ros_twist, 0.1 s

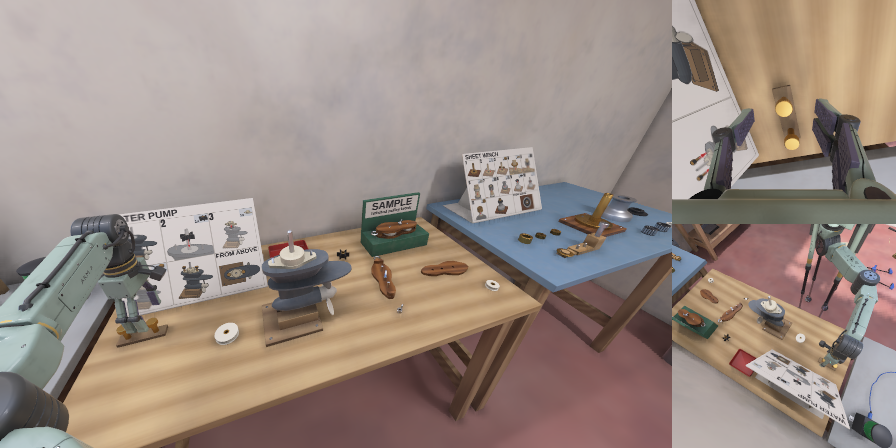R 793 344 862, 0 0 -100, -99 14 0, 76. Base. Head -14 29. Camera 244 -22 1374, 85 -21 -49, -24 -97 0

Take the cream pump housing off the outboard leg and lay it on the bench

twist: {linear: {x: -0.040, y: 0.024, z: 0.119}, angular: {x: 0.27, y: -0.21, z: -1.31}}
gripper: {position: 0.076}
cmd_vel: {linear: {x: 0.000, y: 0.000}, angular: {z: 0.00}}
head: {pan: 0.00, tilt: 0.00}
